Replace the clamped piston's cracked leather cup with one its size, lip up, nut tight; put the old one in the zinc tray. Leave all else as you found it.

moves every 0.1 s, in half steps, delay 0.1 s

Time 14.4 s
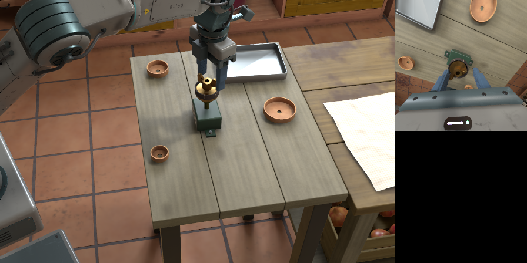C547 R506700475500600500561500421057e439623419

R545498449500492500500
R566502490500492502500
R563502530500490502500
R531500560500490500500
R495500570500492498500
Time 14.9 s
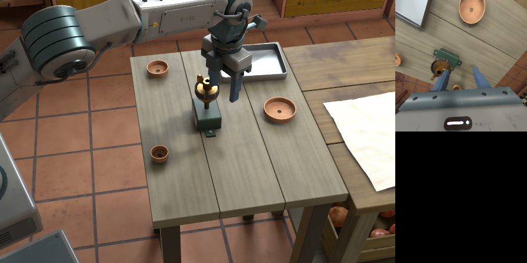C547 R517700470499600500567500426057e446630420

R484498546
R492500517500498500500
hold
hold
R466500498500496500500
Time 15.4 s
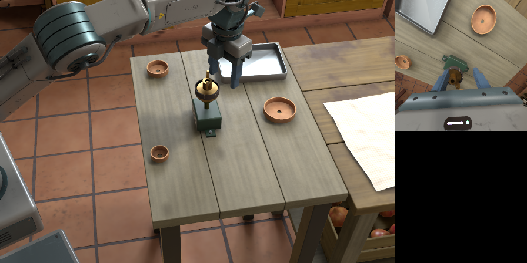C547 R516700480500600500570500429057e447632426

R439500488500494500500
R448496461500492500500e463462457
R480498447500492500500e477480457
R496504485e496496485
R491508537
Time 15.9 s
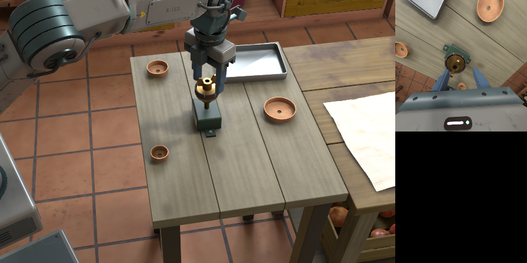C547 R507700472500600500574500433057e441625418

R494514548
R501518524
R503512504
hold
hold
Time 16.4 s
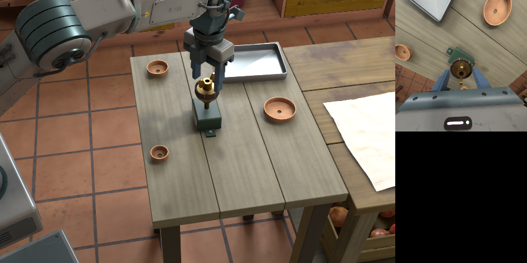C547 R506703480500600500574500433057e443626422

R500500500
hold
hold
R500500500500500500460
hold
hold
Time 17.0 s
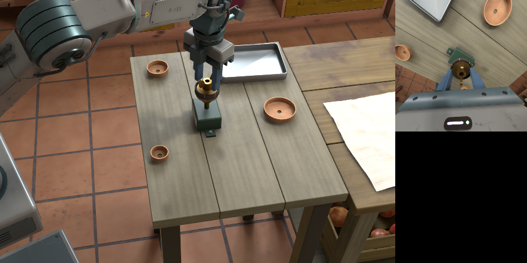C547 R506703480500600500574500433027e443626422

hold
R500496500
R500490500500500500495
R500486500
hold
hold
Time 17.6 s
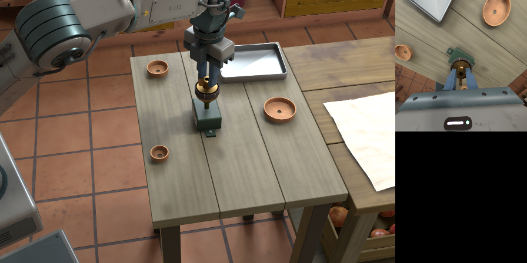C547 R507702480500600500574500433021e442626422

hold
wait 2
R500488500
R502476498
R513474490500506500500
R531482476500512500500
